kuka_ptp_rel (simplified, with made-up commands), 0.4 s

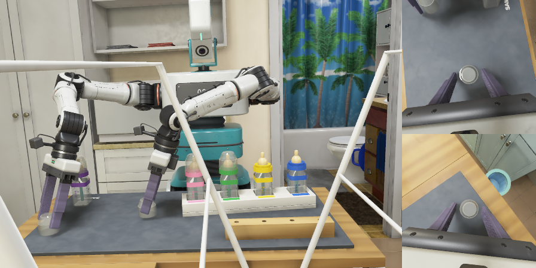R joints 108 44 -125 76 -92 67 77, 607 -406 903, 24 -24 -94, -70 -71 0, 71. L joints 102 -10 -117 55 129 -57 144, 512 -160 902, 0 -34 -94, -100 0 0, 70. Torso joints 345. Base. Camera 1523 56 1285, -98 -5 -18, -5 100 -5

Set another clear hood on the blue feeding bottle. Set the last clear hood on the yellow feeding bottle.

R: PTP_REL {A1 -0.63, A2 -0.17, A3 -0.05, A4 -0.24, A5 -0.20, A6 -0.50, A7 0.21}
R: GRIP(52.8)
L: PTP_REL {A1 -0.58, A2 -0.17, A3 -0.13, A4 -0.32, A5 -0.24, A6 0.22, A7 -0.12}
L: GRIP(58.0)
